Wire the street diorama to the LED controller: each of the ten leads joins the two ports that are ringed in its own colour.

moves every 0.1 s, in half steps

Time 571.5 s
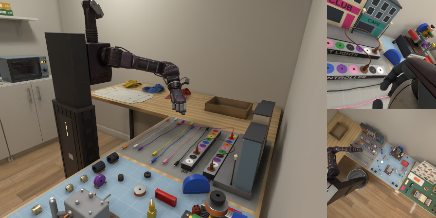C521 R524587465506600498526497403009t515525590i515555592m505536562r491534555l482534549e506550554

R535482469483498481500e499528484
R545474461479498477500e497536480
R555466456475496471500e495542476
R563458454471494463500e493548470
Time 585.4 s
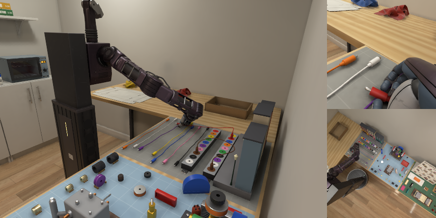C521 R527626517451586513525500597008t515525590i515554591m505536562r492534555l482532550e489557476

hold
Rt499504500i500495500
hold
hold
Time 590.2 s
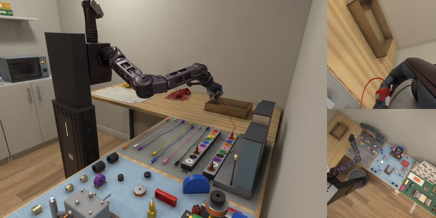C521 R572580495537589473561498579000t514535590i516542591m505536559r491534553l482533548e481555468

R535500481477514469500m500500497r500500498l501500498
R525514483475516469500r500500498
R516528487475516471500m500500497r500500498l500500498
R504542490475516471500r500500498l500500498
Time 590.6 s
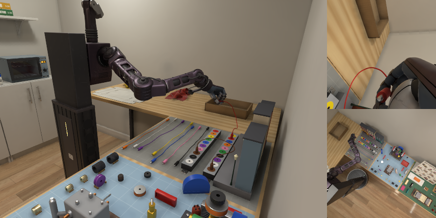C521 R577582491549575456568498573000t514535590i516542591m506536556r492534551l483533546e480558468

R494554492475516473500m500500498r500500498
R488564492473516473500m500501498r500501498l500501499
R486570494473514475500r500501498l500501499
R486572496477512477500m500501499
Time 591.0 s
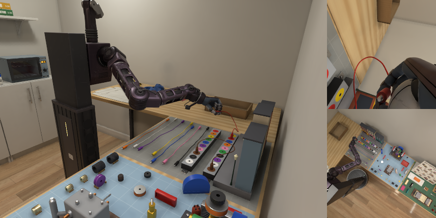C521 R576595488555555438576498565000t514535590i516542591m506537553r492534548l482533544e474571471

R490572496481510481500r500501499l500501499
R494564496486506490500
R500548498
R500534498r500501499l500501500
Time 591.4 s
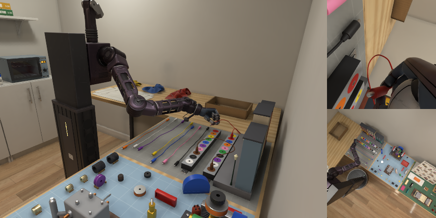C521 R575608487557544430578497562000t514535590i516542591m506538553r492535548l482534543e470582478

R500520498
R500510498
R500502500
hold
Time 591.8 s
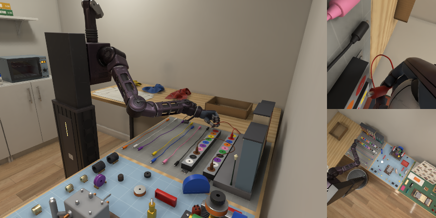C521 R575611487557544430578497562000t514535590i516542591m506538553r492536547l482535543e470584479

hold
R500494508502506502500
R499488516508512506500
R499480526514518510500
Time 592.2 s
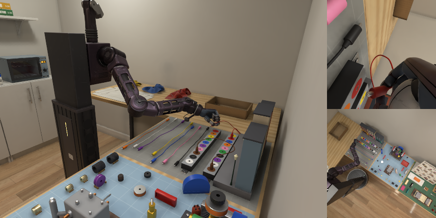C521 R575610488553547429581497559000t514535590i516542591m506538553r492536547l482535543e471584480

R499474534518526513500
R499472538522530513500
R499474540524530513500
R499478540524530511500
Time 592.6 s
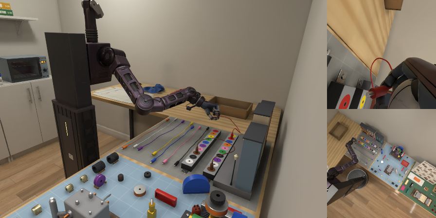C521 R574605496531564429592498538000t514535590i516542591m506538553r492536547l482535543e479584488

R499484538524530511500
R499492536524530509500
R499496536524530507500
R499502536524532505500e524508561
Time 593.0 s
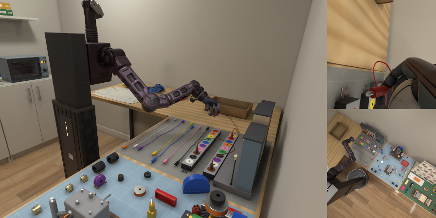C521 R574604504512577437599498516000t514535590i516542591m506538553r492536547l482535543e486585498

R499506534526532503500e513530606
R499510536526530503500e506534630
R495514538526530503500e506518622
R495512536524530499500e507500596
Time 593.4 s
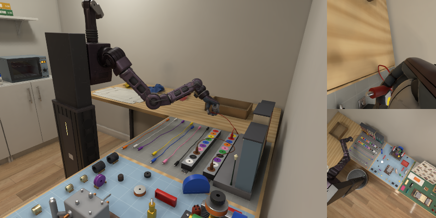C521 R573607512497588453600499493000t514535590i516542591m506538553r492536547l482535543e488590522

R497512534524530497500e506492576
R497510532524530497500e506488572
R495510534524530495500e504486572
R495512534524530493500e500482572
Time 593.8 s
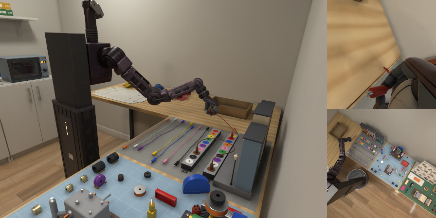C521 R573610519492595469596499474000t514535590i516542591m506538553r492536547l482535543e489588538

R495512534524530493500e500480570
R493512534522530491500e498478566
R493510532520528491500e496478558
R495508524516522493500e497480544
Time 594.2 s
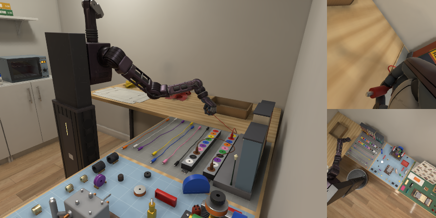C521 R572613526493599487588500453000t514535590i516542591m506538553r492536547l482535543e488583552

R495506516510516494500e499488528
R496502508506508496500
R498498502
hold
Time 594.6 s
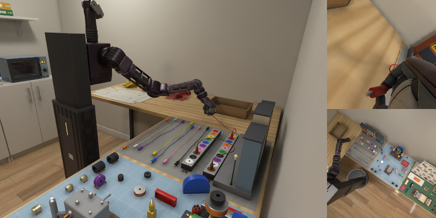C521 R572614529495600493585500447000t514535590i516542591m506538553r492536547l482535543e488582556

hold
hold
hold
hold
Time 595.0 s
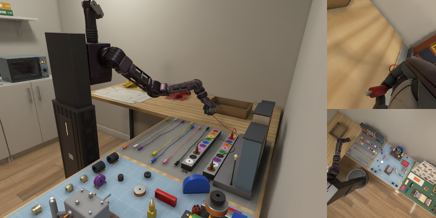C521 R572614529495600493585500447000t514535590i516542591m506538553r492536547l482535543e488582556

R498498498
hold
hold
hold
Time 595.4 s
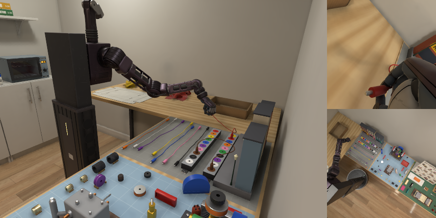C521 R572614529495600493585500447000t514535590i516542591m506538553r492536547l482535543e488582556

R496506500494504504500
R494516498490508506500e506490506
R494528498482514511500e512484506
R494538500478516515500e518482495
